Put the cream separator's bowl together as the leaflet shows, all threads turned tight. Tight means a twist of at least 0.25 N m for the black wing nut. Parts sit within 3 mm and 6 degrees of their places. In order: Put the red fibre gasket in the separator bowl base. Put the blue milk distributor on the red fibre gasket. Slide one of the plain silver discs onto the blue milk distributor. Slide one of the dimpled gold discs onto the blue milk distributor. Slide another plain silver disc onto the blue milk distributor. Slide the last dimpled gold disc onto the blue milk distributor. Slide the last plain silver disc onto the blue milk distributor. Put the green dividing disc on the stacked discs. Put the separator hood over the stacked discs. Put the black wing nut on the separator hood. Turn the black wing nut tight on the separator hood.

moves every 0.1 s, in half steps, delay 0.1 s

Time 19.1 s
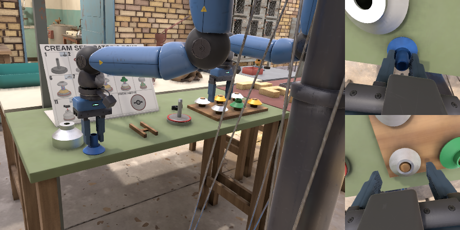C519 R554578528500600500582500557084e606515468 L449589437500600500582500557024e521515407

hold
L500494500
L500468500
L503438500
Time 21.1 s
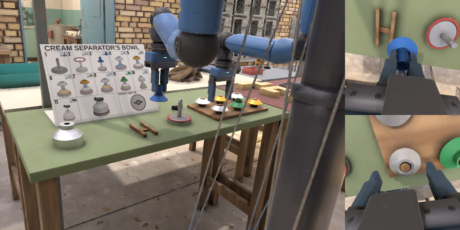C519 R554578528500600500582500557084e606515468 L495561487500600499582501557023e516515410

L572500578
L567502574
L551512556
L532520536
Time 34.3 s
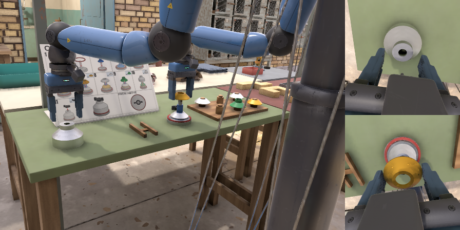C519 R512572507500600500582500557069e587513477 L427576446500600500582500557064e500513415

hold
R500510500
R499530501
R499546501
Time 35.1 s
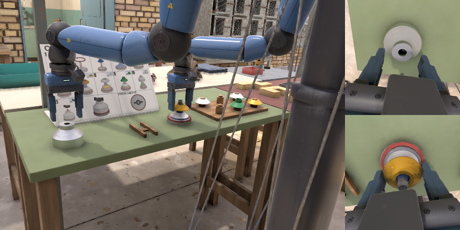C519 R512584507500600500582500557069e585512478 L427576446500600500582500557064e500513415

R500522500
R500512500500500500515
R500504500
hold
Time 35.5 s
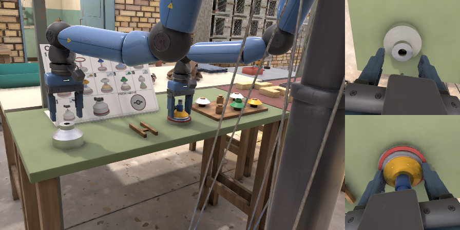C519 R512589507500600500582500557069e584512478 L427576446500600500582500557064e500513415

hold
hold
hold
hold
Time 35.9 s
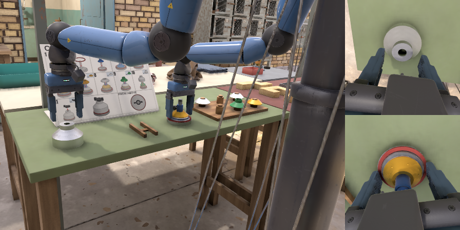C519 R512590507500600500582500557084e584512478 L427576446500600500582500557064e500513415

hold
R500468500
R501436501
R504418507
R513416518
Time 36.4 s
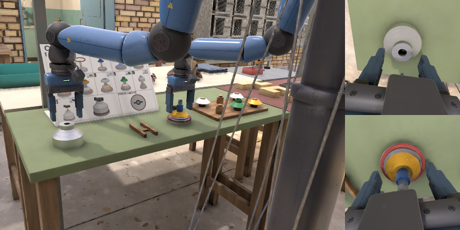C519 R512583507500600500582500557084e586512478 L427576446500600500582500557064e500513415

R530446544
R545482572
R552504585
R554512586
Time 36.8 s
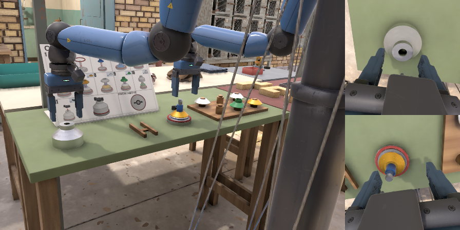C519 R518571517500600500582500557084e588513479 L427576446500600500582500557064e500513415

R554514586
R554512586
R552514585
R549516582
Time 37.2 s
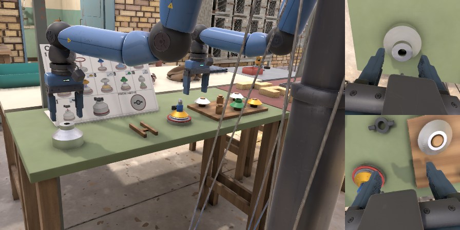C519 R530574536500600499582500557084e590512483 L427576446500600500582500557064e500513415

R539516564
R528518543
R515512522
hold
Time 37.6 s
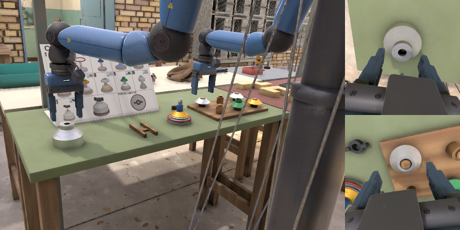C519 R539578551500600499582500557084e589511489 L427576446500600500582500557064e500513415

hold
hold
hold
R500520500
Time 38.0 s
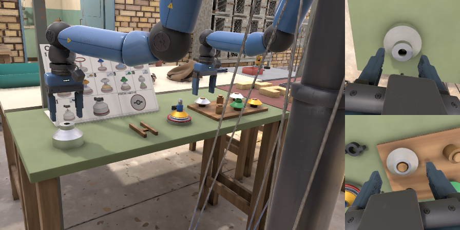C519 R539578551500600500582500557084e589511490 L427576446500600500582500557064e500513415

R500540500
R500540500
R500530500
R500520500
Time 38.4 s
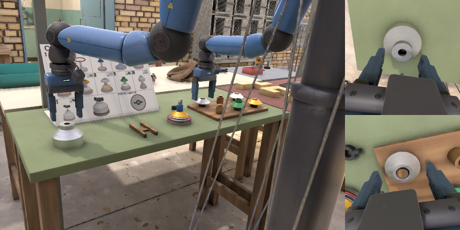C519 R539585551500600500582500557084e588511490 L427576446500600500582500557064e500513415

R500514500
R500508500
hold
hold
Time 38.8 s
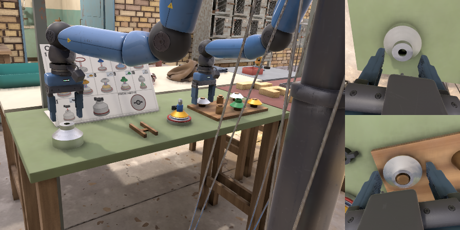C519 R539588551500600500582500557084e588511491 L427576446500600500582500557064e500513415

R500500500500500500480
hold
hold
R500498500
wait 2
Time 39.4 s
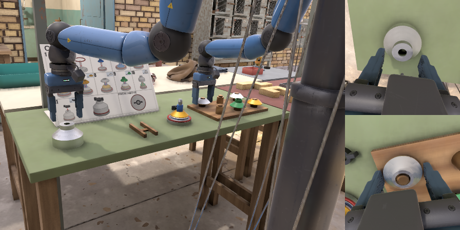C519 R539588552500600500582500557069e588511491 L427576446500600500582500557064e500513415

R500494500
R499470499
R497444494
R489428479
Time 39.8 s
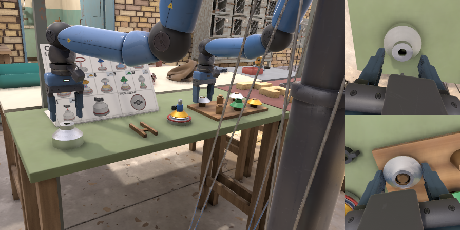C519 R539585552500600500582500557069e588511491 L427576446500600500582500557064e500513415

R479426461
R466444443
R455468428
R451486418
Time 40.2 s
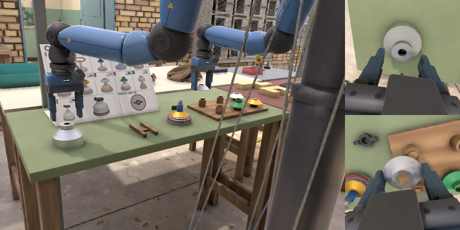C519 R534571544500600500582500557069e589512486 L427576446500600500582500557064e500513415

R449496417
R451502415
R451500418
R451500418
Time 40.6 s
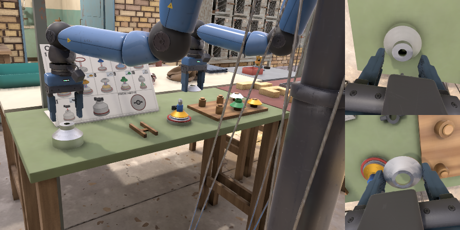C519 R523569525501600500582499557069e589513480 L427576446500600500582500557064e500513415

R454504421
R464512442
R478518465
R490514485
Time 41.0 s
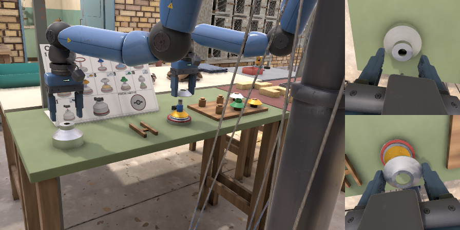C519 R514570509501600500582499557069e587513477 L427576446500600500582500557064e500513415

hold
hold
hold
R501518499
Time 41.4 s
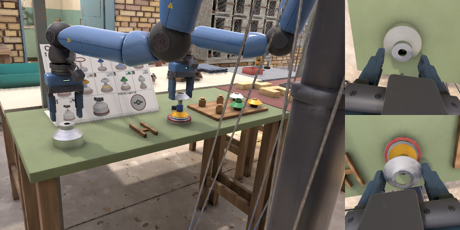C519 R513572507500600500582500557069e586513477 L427576446500600500582500557064e500513415

R501538499
R500548500
R500548500
R500542500
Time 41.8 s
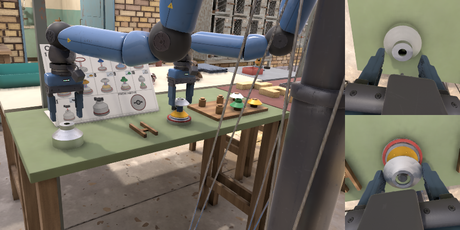C519 R513579507501600500582500557069e586513477 L427576446500600500582500557064e500513415

R500534500
R500524500
R500516500501500501515
R500508500
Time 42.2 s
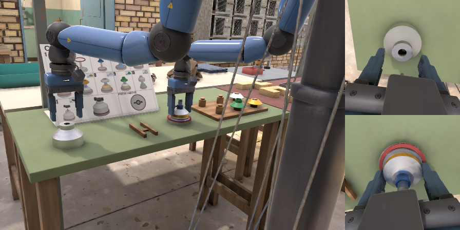C519 R513587507501600500582500557069e585512478 L427576446500600500582500557064e500513415

R501502499
hold
hold
hold
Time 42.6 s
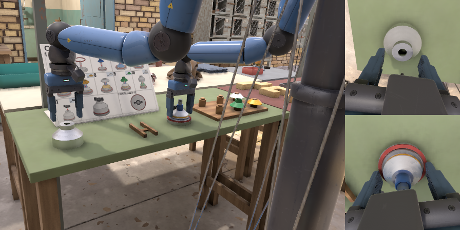C519 R513588507500600500582500557084e585512478 L427576446500600500582500557064e500513415

hold
hold
R500466500
R501434501
R513418507
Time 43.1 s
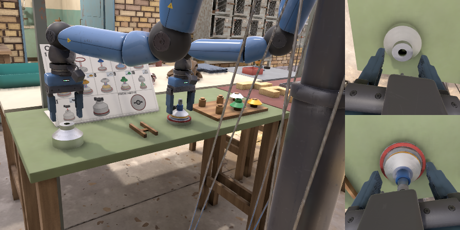C519 R513583507500600500582500557084e586512477 L427576446500600500582500557064e500513415

R530418517
R556448534
R579486547
R591504555
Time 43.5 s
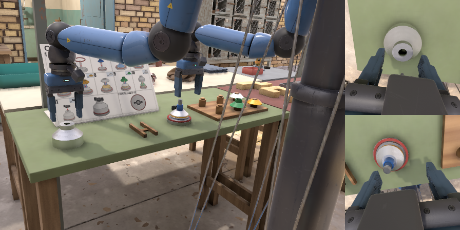C519 R522570512500600500582500557084e592514476 L427576446500600500582500557064e500513415

R592506557
R591508555
R589508554
R589506554
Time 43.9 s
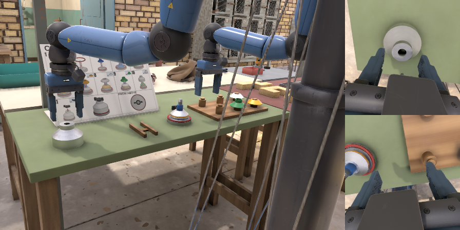C519 R542571525499600500582501557084e601515473 L427576446500600500582500557064e500513415

R591508555
R591508558
R592508557
R591508555
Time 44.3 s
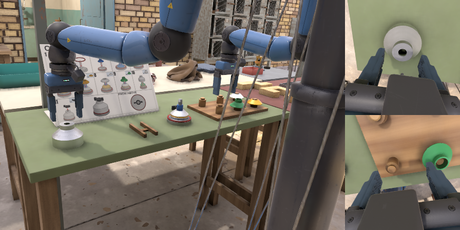C519 R562573537499600500582501557084e605515470 L427576446500600500582500557064e500513415

R591508555
R591506555
R591508555
R589508557
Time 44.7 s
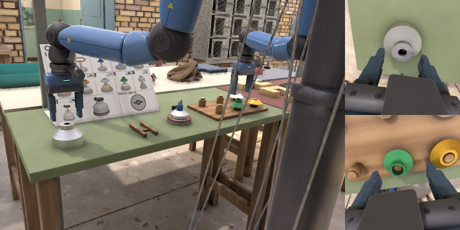C519 R582574549499600500582501557084e604515472 L427576446500600500582500557064e500513415

R587510554
R571512545
R549516530
R524510515
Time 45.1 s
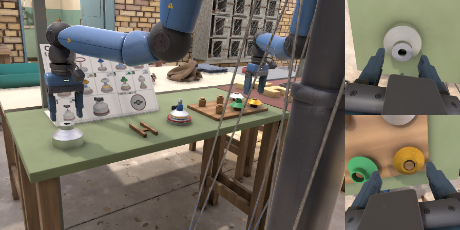C519 R598577560499600500582501557084e604514479 L427576446500600500582500557064e500513415

R507502504
hold
hold
R500520500
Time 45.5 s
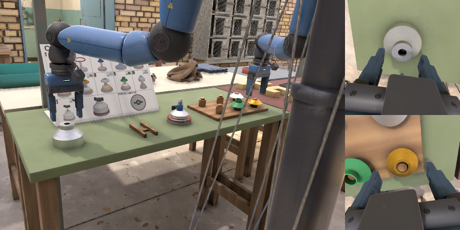C519 R600578561500600500582500557084e604514481 L427576446500600500582500557064e500513415

R500540500
R500540500
R500530500
R500522500500500500500
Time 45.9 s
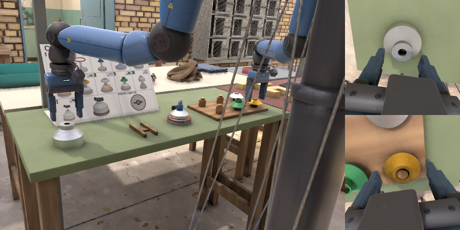C519 R600585561500600500582500557084e604514482 L427576446500600500582500557064e500513415

R499516499
R500508500
hold
hold
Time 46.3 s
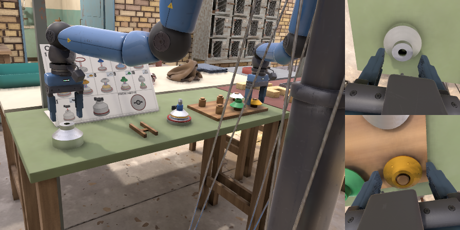C519 R600588561500600500582500557084e604514483 L427576446500600500582500557064e500513415

R500500500500500500480
hold
hold
hold
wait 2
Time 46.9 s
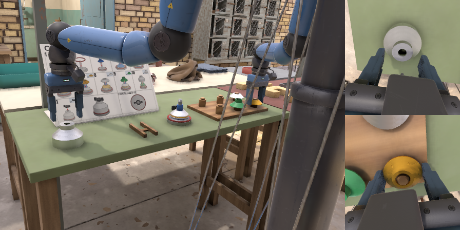C519 R600588561500600500582500557069e604514483 L427576446500600500582500557064e500513415

R500494500
R499468499
R494440495
R477424484
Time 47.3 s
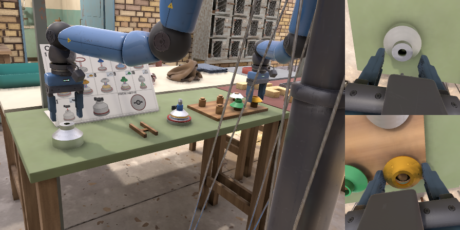C519 R600583561500600500582500557069e604514482 L427576446500600500582500557064e500513415

R457422473
R435446461
R419474451
R413490446
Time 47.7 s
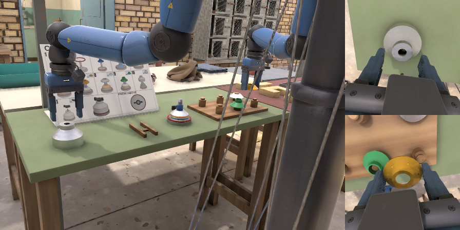C519 R589570554501600500582499557069e604515476 L427576446500600500582500557064e500513415

R411498446
R411502446
R411500446
R412500445
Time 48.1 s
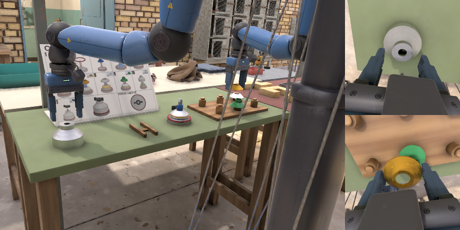C519 R569569542501600501582499557069e604515471 L427576446500600500582500557064e500513415

R412502445
R411502446
R411500446
R411500446
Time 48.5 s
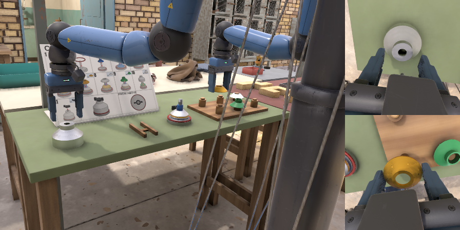C519 R550569530501600501582499557069e604515471 L427576446500600500582500557064e500513415

R409500445
R411502443
R411500446
R411500446
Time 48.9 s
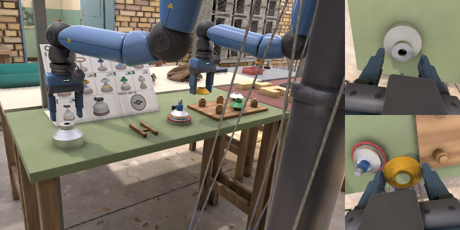C519 R530569517501600500582499557069e598514474 L427576446500600500582500557064e500513415

R415502447
R435512461
R460520476
R481514488
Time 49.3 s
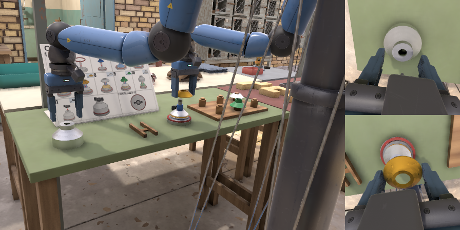C519 R514571508501600500582499557069e588513477 L427576446500600500582500557064e500513415

hold
hold
hold
R500526500
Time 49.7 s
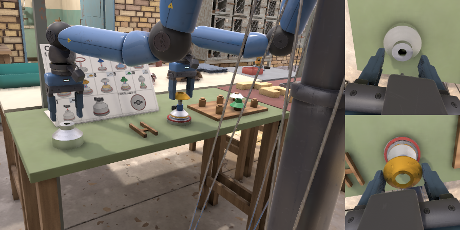C519 R513572507500600500582500557069e587513477 L427576446500600500582500557064e500513415

R499552499
R497558500
R500554500
R503542500
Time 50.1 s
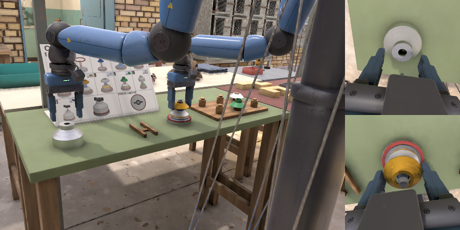C519 R512583507500600500582500557069e586512477 L427576446500600500582500557064e500513415

R503526500500500500515
R500510500
hold
hold
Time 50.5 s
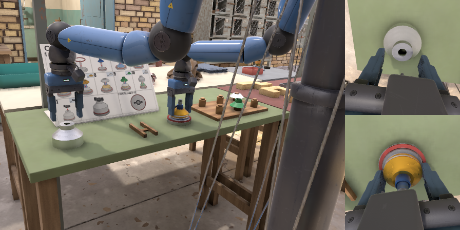C519 R513587507500600500582500557071e585512478 L427576446500600500582500557064e500513415

hold
hold
hold
hold
R500466500
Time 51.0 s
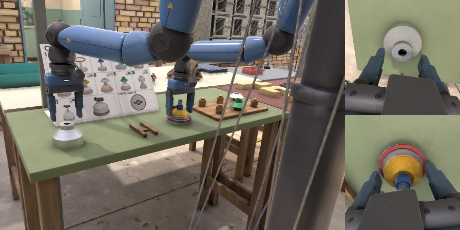C519 R513588507500600500582500557084e585512478 L427576446500600500582500557064e500513415

R503434503
R513420512
R529422527
R550454552
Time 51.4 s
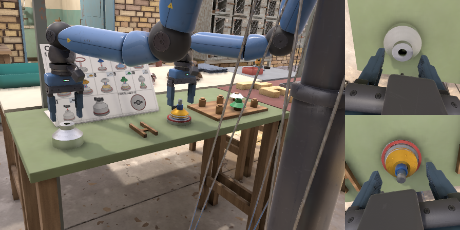C519 R514576508500600500582500557084e587513477 L427576446500600500582500557064e500513415

R566488570
R574504576
R575506578
R575508578
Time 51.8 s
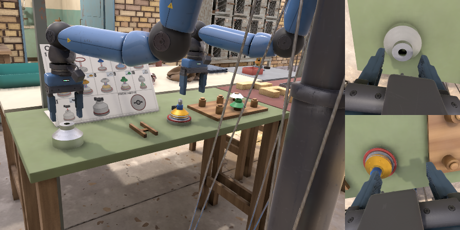C519 R526570522500600500582500557084e593514478 L427576446500600500582500557064e500513415

R573508577
R574508576
R573506577
R575506578
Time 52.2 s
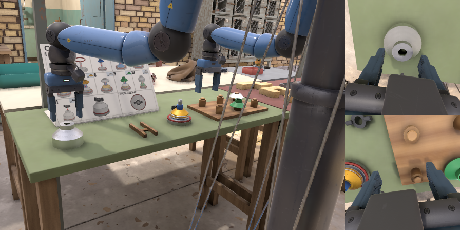C519 R543572539500600499582500557084e596514480 L427576446500600500582500557064e500513415

R575508578
R573508577
R573506577
R573506577
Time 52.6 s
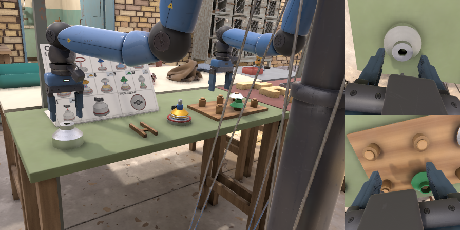C519 R559573556500600499582500557084e596513486 L427576446500600500582500557064e500513415

R573506577
R573506577
R570508574
R554512559
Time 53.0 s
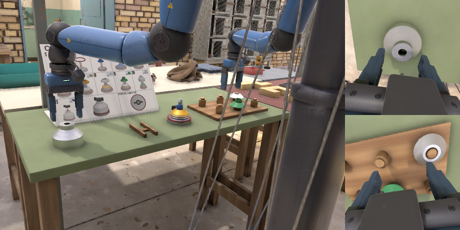C519 R575575574500600499582500557084e597510497 L427576446500600500582500557064e500513415

R537514540
R520510519
hold
hold
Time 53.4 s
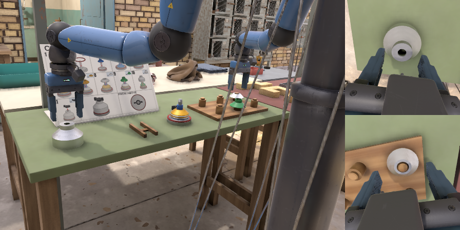C519 R584578583500600499582500557084e598507506 L427576446500600500582500557064e500513415

R499498499
hold
hold
R500522500
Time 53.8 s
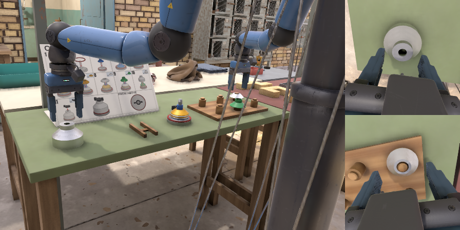C519 R584578583500600500582500557084e598507506 L427576446500600500582500557064e500513415

R500540500
R500538500
R500530500
R500522500
